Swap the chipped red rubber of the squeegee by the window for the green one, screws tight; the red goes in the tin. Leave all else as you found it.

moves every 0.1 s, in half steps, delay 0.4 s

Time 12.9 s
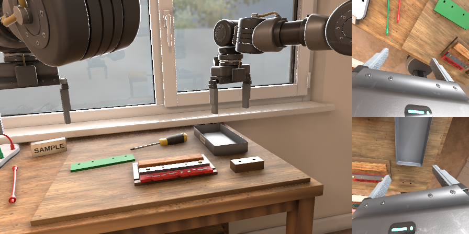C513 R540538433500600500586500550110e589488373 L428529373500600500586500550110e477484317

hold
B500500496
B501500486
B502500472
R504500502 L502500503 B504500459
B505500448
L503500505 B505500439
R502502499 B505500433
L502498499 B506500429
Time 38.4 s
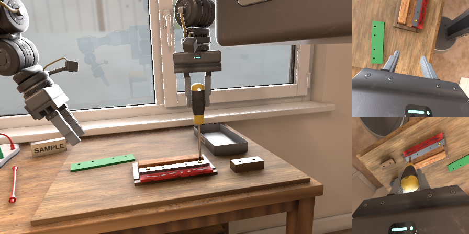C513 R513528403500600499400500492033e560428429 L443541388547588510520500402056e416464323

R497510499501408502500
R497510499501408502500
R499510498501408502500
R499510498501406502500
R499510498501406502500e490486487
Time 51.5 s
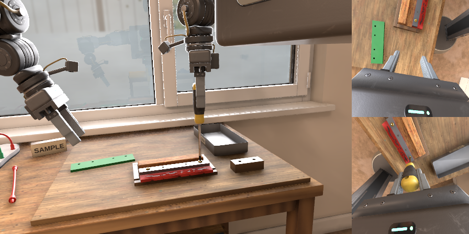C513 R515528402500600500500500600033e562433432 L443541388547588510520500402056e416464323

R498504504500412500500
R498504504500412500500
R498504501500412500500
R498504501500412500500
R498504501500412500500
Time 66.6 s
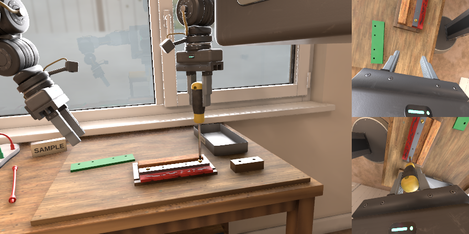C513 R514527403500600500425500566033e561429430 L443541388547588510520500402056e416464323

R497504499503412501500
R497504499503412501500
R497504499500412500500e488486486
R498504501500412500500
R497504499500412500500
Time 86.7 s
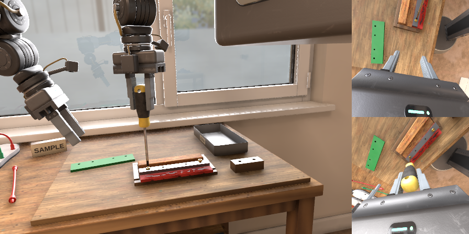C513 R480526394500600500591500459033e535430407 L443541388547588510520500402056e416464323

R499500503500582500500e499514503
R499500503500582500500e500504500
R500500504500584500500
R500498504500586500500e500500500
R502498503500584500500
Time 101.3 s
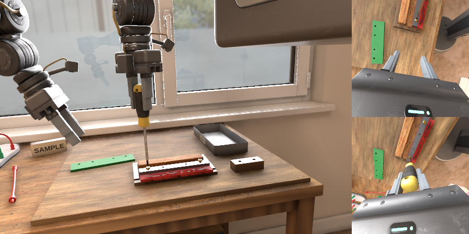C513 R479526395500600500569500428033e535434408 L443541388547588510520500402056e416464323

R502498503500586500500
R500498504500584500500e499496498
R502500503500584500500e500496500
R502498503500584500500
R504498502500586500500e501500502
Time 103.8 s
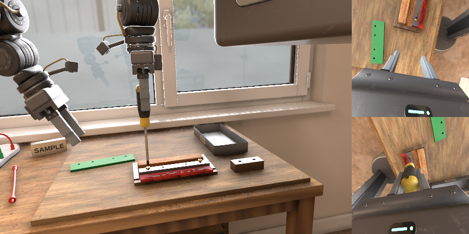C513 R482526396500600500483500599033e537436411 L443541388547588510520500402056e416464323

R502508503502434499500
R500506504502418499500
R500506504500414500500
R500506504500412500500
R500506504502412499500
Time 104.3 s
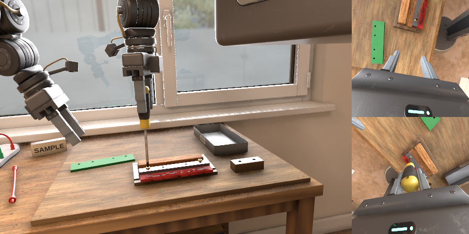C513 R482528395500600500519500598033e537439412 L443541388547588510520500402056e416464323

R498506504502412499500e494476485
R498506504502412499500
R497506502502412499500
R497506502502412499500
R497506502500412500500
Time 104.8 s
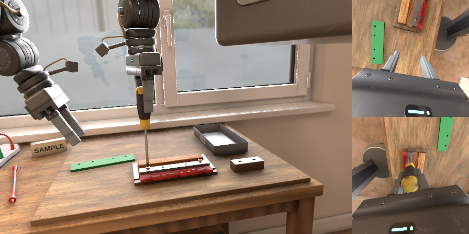C513 R481528396499600500448500585033e537435411 L443541388547588510520500402056e416464323

R498506501500412500500e496494493
R498506501500412500500e496504498
R498506501500412500500e496506498
R497506499500412500500e497508499
R497506499500412500500
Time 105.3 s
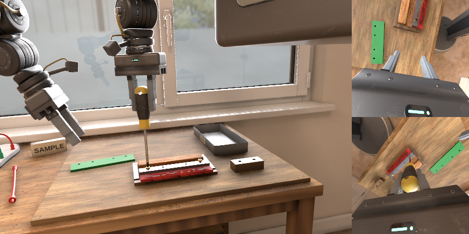C513 R480528397500600500403500525033e535429407 L443541388547588510520500402056e416464323

R499506498500412500500e495504496
R499506498500412500500e498510501
R498506497500412500500
R499506498500412500500e495504496
R500506496500412500500e496506498
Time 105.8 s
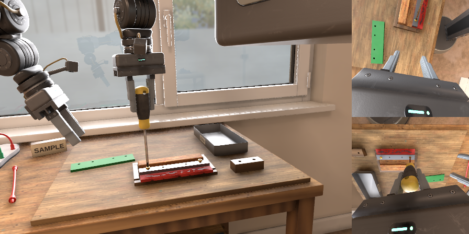C513 R480528397500600500413500451033e535429406 L443541388547588510520500402056e416464323

R500506496500414500500e496506498
R501506497500412500500e499500498
R501506497500412500500e503506505
R502506496500412500500
R503506498500412500500e502502503
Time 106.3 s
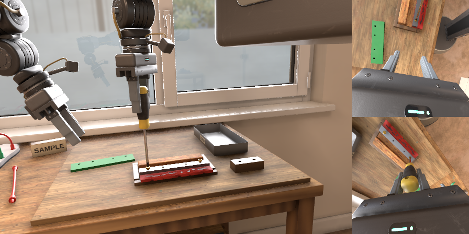C513 R479528396500600500465500406033e534430406 L443541388547588510520500402056e416464323

R503506498500412500500
R503506498500414500500e499508503
R503506498500412500500
R503506498499412498500e499500498
R504506500500412500500e501500502
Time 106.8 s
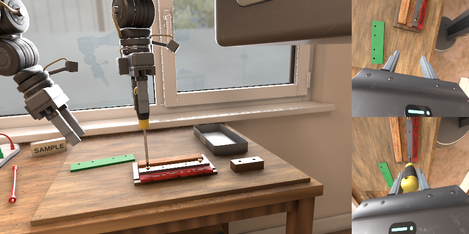C513 R479527395500600500540500408033e534429406 L443541388547588510520500402056e416464323

R504506500500420500500e501502502
R503506501500446500500
hold
hold
hold
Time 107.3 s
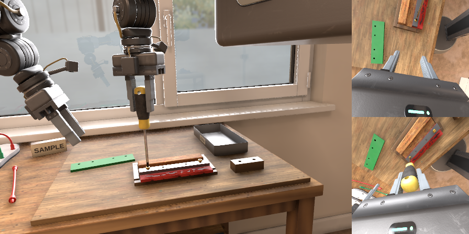C513 R480527394500600500595500469033e534428406 L443541388547588510520500402056e416464323

R500496500500502500500
R500490500500512500500
R498488501500540500500
R498494501500568500500
R498498501500582500500
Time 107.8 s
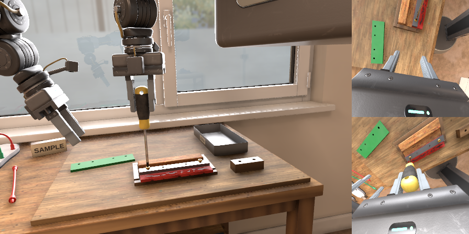C513 R480527394500600500600500492033e535428406 L443541388547588510520500402056e416464323

R497500502500584500500
R497500502500584500500
R497500502500584500500
R499500503500584500500
R499500503500584500500
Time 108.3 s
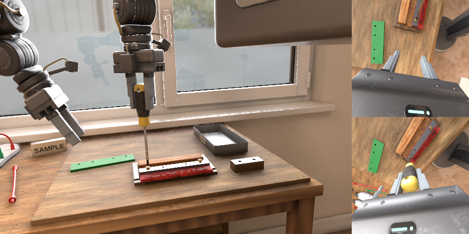C513 R480526394500600500584500446033e535430407 L443541388547588510520500402056e416464323

R500500504500584500500e499510503
R500500504500584500500
R501498502500586500500e500498500
R501498502500584500500
R500498504500584500500e500500500
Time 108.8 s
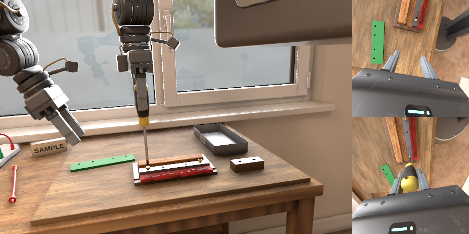C513 R479526395500600500523500403033e535436409 L443541388547588510520500402056e416464323

R503500505500586500500e500498500
R502500503500584500500e500498500
R504500502500584500500e500498500
R505500502500586500500e505496504
R505498502500586500500e505494504
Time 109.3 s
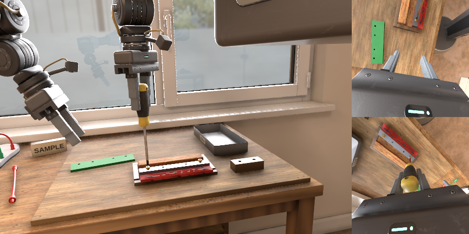C513 R479526396500600500456500410033e535437410 L443541388547588510520500402056e416464323

R505498502500584500500
R504498500500584500500e501500502
R504500500500584500500
R502498499500584500500e499496498
R503500498500584500500e499496498
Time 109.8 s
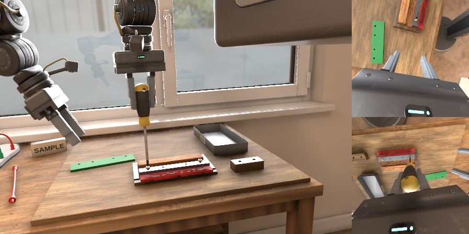C513 R480526397500600500404500473033e536436410 L443541388547588510520500402056e416464323

R503500498500584500500e503492501
R505500497500584500500
R503498498500584500500e501502502
R503500498500584500500e500498500
R502500496500586500500e498494497
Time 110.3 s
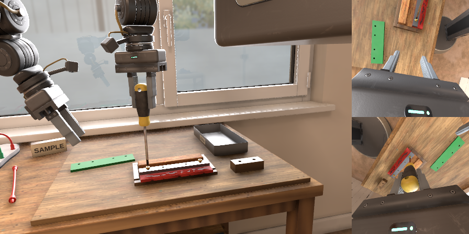C513 R481526397500600500411500546033e537436411 L443541388547588510520500402056e416464323

R502500495500586500500e499498498
R502500495500584500500e501504502
R502502496498584501500e500498500
R501504497498580501500
R499506498500550500500
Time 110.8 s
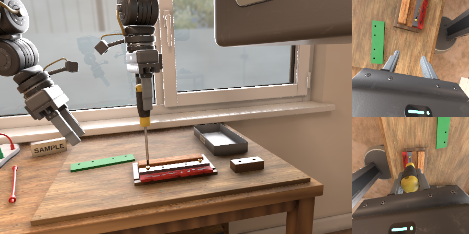C513 R482526396500600500468500595033e537436411 L443541388547588510520500402056e416464323

R502512499500514500500
R501508502500470500500
R502508503500434500500
R500508504502416499500
R500506504502412499500
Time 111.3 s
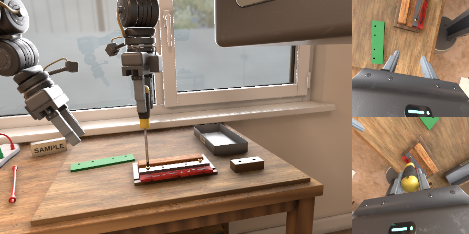C513 R481527395500600500527500596033e537437412 L443541388547588510520500402056e416464323

R500506504502414499500
R500506504502414499500
R498506505502412499500
R498506504502412499500
R498506504502412499500
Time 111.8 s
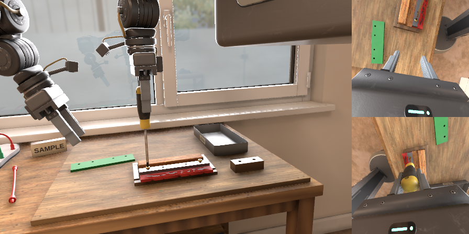C513 R482527396499600500468500595033e537435411 L443541388547588510520500402056e416464323

R498506504502414499500
R498506504500414500500e495494491
R497506502500412500500e496506498
R497506502502412499500
R497506499502412499500e495506496
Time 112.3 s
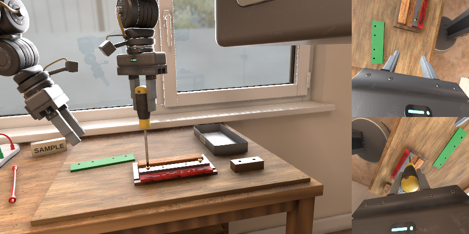C513 R481527396500600500411500546033e536430408 L443541388547588510520500402056e416464323

R497506499500412500500
R497506499500412500500e497506499
R497506499500412500500e498508501
R499506498500414500500
R499506498500412500500e498510501
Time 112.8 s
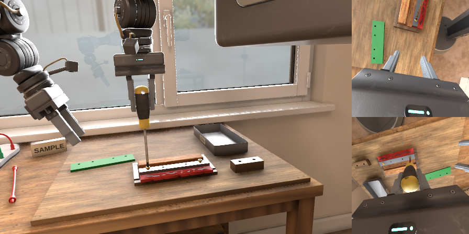C513 R480527397500600500404500472033e535429407 L443541388547588510520500402056e416464323

R499506498500412500500
R499506498500412500500e497508499
R501506497500412500500
R501506497500412500500e500502500
R501506497500412500500e500502500
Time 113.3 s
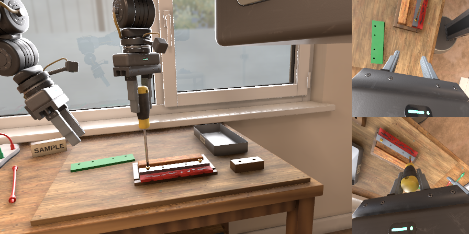C513 R479527396500600500451500413033e534429406 L443541388547588510520500402056e416464323

R502506496500412500500e498508501
R502506496500412500500
R503506498500412500500e502502503
R503506498500414500500
R503506498500414500500e500500500
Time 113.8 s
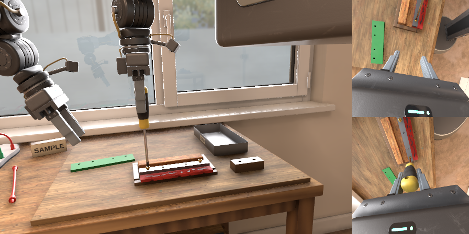C513 R479527395500600500526500403033e534429405 L443541388547588510520500402056e416464323

R503506498500412500500e499508503
R504506500500412500500
R504506500500418500500e502502503
R504506500500446500500
hold
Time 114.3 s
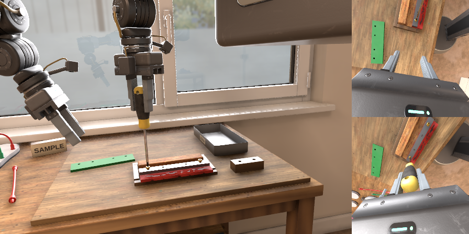C513 R480527394500600500586500448033e534428405 L443541388547588510520500402056e416464323

hold
hold
R500496500499502498500
R500490500499512498500
R498488501500538500500
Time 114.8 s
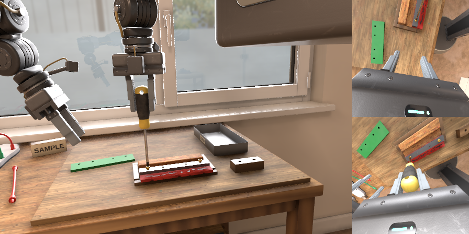C513 R480527394499600500600501492033e535428406 L443541388547588510520500402056e416464323

R498494501500564500500
R498498501500576500500
R497500502500578500500
R498500504502580499500
R498500504502580499500
R498498501500578500500
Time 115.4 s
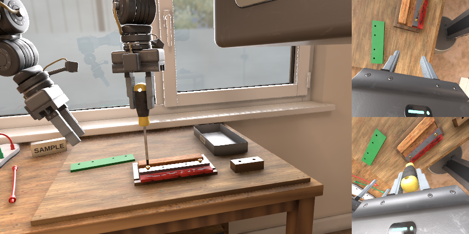C513 R480526394500600500594500467033e535429407 L443541388547588510520500402056e416464323

R499500503500578500500
R500500504500580500500e499512503
R499500503500580500500
R499498503501580502500e500498500
R499498503500580500500
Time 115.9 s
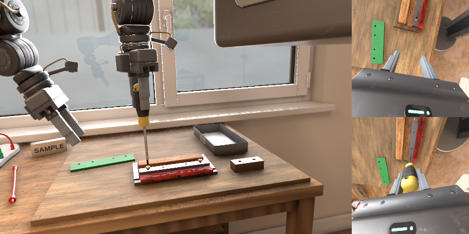C513 R479526395500600500556500417033e535435409 L443541388547588510520500402056e416464323

R502498503500580500500e500498500
R504500502500580500500e500496500
R503500505500578500500e500496500
R504500502500580500500e500496500
R504500502500580500500
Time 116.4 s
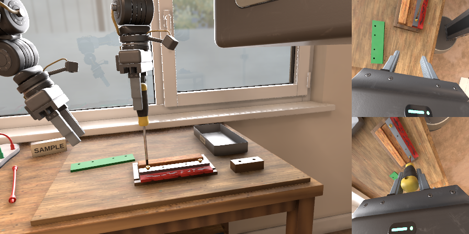C513 R479526396500600500481500402033e535437409 L443541388547588510520500402056e416464323

R504498502500580500500e501500502
R505500502500580500500
R504498502500580500500e504494502
R504500500500578500500
R504498500500580500500e499494498
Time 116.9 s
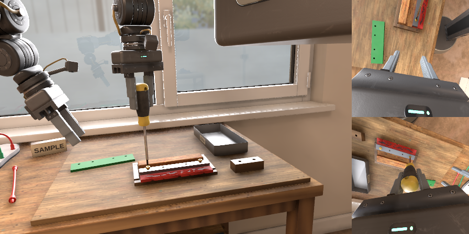C513 R479526397500600500421500439033e536436410 L443541388547588510520500402056e416464323

R506500499500580500500e500496500
R504498500500580500500
R503500498500578500500e501502502
R503500498500580500500
R503498498500580500500e498492497
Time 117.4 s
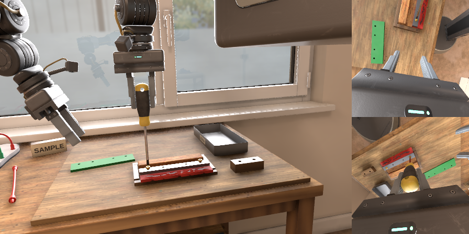C513 R480526397500600500400500506033e537436411 L443541388547588510520500402056e416464323

R502500496500580500500
R502498496500580500500e500500500
R502500496500580500500e499498498
R502500496500580500500
R502502495500580500500e499498498
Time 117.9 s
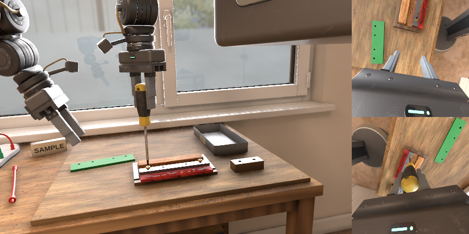C513 R481526397500600500424500565033e537436412 L443541388547588510520500402056e416464323

R500502496498580501500
R501502497500574500500e502506503
R501508497500546500500
R500510500500512500500
R501508502500472500500
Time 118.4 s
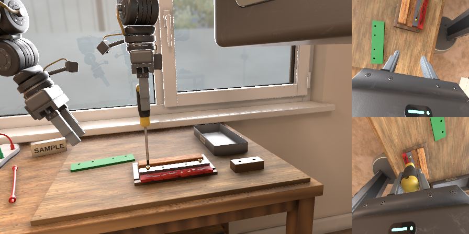C513 R482526395500600500493500600033e537437411 L443541388547588510520500402056e416464323

R502508503500438500500
R500508504500422500500
R500506504502418499500
R500506504502418499500
R500506504502418499500
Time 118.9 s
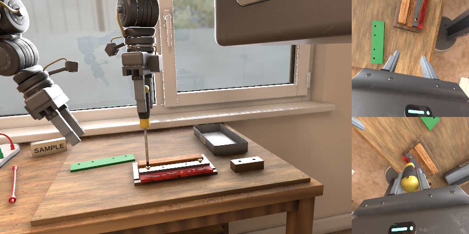C513 R482527395500600500520500598033e537438412 L443541388547588510520500402056e416464323

R500506504502418499500
R498506504502418499500
R498506504502418499500
R498506504502416499500
R498506504502418499500
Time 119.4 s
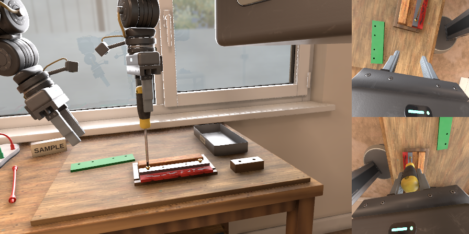C513 R481527396500600500452500588033e537434411 L443541388547588510520500402056e416464323

R498506504502418499500e494494490
R497506502500418500500
R497506502500418500500e498500497
R498506501501416502500e497504499
R497506499503416501500e497508499
